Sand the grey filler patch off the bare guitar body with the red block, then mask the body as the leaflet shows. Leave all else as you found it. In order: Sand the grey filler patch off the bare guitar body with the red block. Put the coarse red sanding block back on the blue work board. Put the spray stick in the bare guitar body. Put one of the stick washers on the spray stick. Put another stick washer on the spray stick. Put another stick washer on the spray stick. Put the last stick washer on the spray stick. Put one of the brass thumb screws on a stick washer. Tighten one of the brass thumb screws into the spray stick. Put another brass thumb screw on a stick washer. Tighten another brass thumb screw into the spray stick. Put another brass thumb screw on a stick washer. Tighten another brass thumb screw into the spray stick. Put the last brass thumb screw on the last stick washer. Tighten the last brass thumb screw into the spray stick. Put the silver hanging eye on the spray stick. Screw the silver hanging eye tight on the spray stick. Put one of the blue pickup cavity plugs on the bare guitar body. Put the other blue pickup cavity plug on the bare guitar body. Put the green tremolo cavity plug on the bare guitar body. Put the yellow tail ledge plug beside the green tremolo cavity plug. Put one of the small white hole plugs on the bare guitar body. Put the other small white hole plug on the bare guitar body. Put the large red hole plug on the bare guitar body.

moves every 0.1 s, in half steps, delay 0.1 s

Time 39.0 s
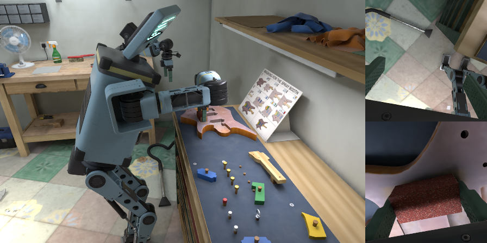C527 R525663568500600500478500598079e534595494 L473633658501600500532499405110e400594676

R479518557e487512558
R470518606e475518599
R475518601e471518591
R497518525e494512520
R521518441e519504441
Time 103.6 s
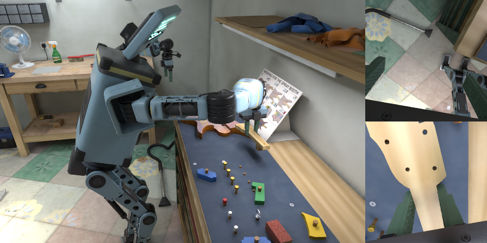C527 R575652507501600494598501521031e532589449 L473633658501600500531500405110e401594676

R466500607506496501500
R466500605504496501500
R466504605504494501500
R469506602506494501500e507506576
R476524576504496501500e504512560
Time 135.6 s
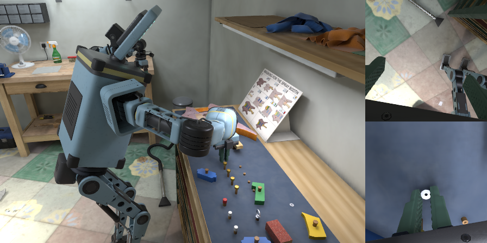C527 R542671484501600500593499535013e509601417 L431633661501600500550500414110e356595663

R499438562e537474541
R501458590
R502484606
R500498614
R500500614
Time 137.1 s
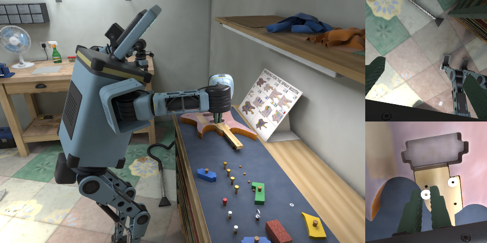C527 R544660551500600500594500535013e532594476 L431633661501600500550500414110e356594663

hold
hold
R500510502
R500520502
R500522502
R500516500502502500500
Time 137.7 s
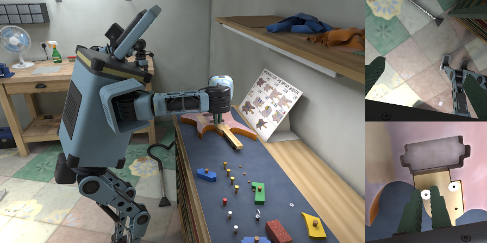C527 R544662551501600500594500535013e533595477 L431633661501600500550500414110e356594663

R500510500
R500506498500500500500
hold
R500502500
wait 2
R500502500500500500510
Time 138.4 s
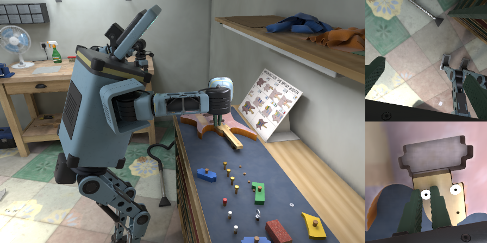C527 R544665551500600500594499535013e533596477 L431633661501600500550500414110e356594663

R502502500500500500508
R500502500
hold
hold
hold
R506486488500500500503
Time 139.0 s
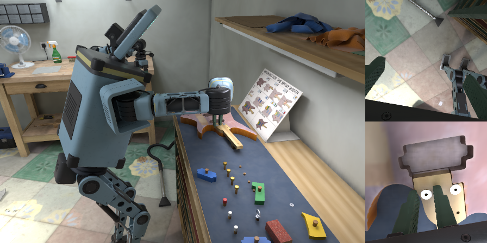C527 R544665551500600500594500535021e533596477 L431633660501600500550500414110e356594663

R512472470
R525470440500504500500e497482442
R533482412500506500500e493488422
R539492399500506500500e487496410
R541498397500506500500e483502414
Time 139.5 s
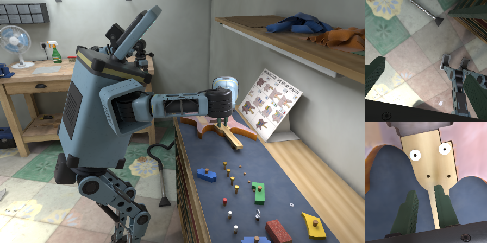C527 R548660539500600500595500533024e532594466 L431634661501600500550500414110e356595663

R539502397500506500500e479504418
R539500397500506500500
R539498397498506500500
R539502397498506500500
R539500397500506500500
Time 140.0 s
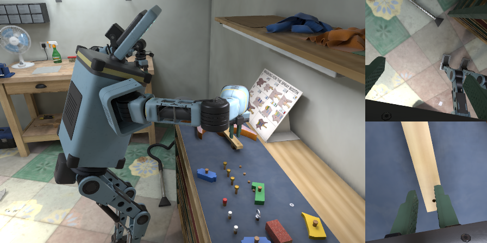C527 R559659511500600501596500527024e526595443 L431633661501600500550500414110e356595663

R539500397500506500500e471502446
R539500397498506500500
R539500399498506500500
R539500397500506500500
R539500397500506500500
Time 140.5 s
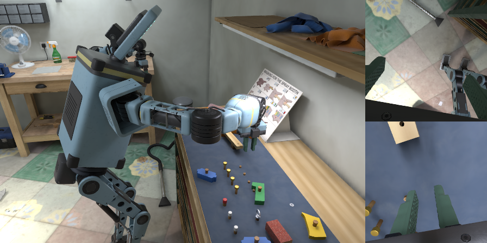C527 R570660481500600500598500521024e517597428 L431633661501600500550500414110e356595663

R539500399500506500500
R539500399500506500500
R539500399498506500500
R539500399498506500500e492496492
R539500399500506500500e498494498
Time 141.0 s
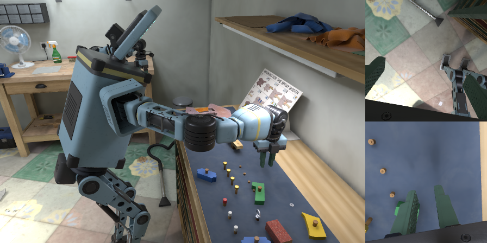C527 R581659453500600500599500516024e512599421 L431633661501600500550500414110e356595663

R539500399500506500500
R537506399500506500500
R537512405500506500500
R531526422
R523536446498502498500
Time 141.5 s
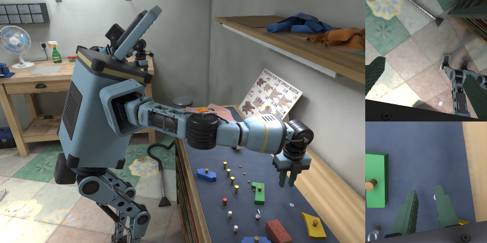C527 R590661428499600501599501511024e514599424 L431633660501600500550500414110e356595663

R512536472498502498500
R504528490
R502516498
hold
hold
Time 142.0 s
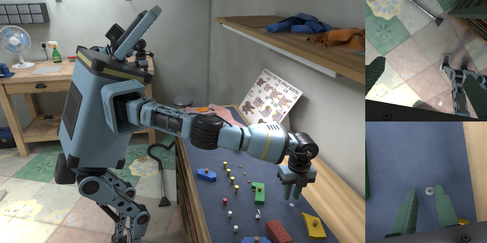C527 R593668420500600500600500510024e518602428 L431633661501600500550500414110e356595663

hold
R504506492
R506514486
R506526490
R504530496
R500526498
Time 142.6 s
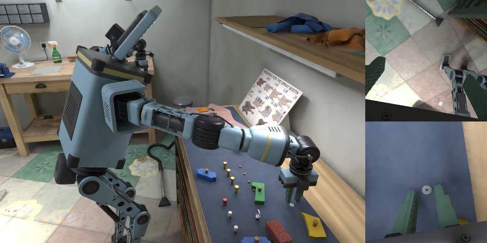C527 R594671418500600500600500510024e520604431 L431633661501600500550500414110e356595663

R500516500
R500508500
hold
hold
R500504500500500500476
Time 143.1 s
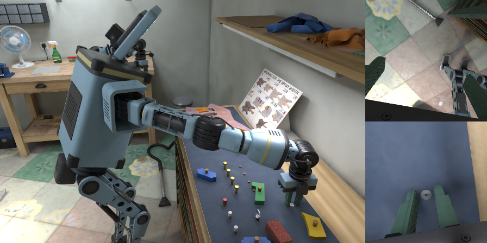C527 R594674417500600500600500510024e520606432 L431633661501600500550500414110e356595663

hold
hold
hold
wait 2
R500482500
R500458504
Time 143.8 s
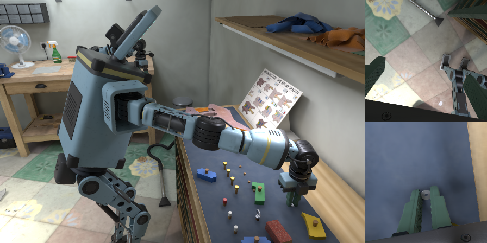C527 R594674418500600500600500510013e520606432 L431633661501600500550500414110e356595663

R492440526e482464472
R483440554
R475458578
R471480592
R471492600
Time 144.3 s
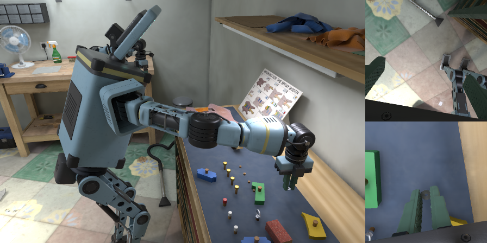C527 R592663426501600500600500510013e515599425 L431633661501600500550500414110e356594663

R469498602
R469500602
R469500602e506490508
R471498602500500500500
R471498602
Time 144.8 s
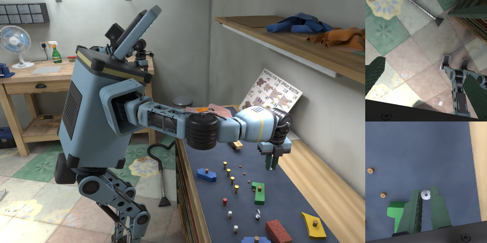C527 R583661455500600500600500510013e514598424 L431633661501600500550500414110e356594663

R469500602
R469500602
R469500602
R469500602e527490544
R469498604e527488548
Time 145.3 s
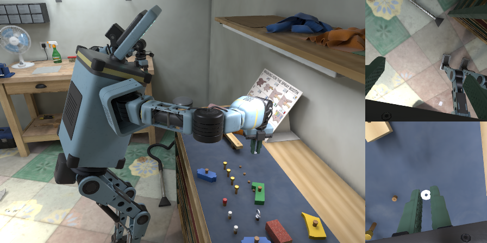C527 R576661480500600500600500509013e520597431 L431633661501600500550500414110e356595663

R469498604e529490556
R469500602e527494558
R469500602e527494564
R469502602e525496568
R469498602e523494574
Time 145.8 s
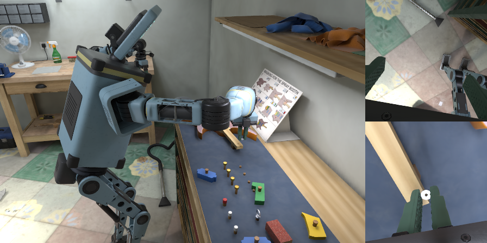C527 R566661511500600500600500509013e527594447 L431633661501600500550500414110e356595663

R469498602
R469500600
R473500588
R479498570
R485500548
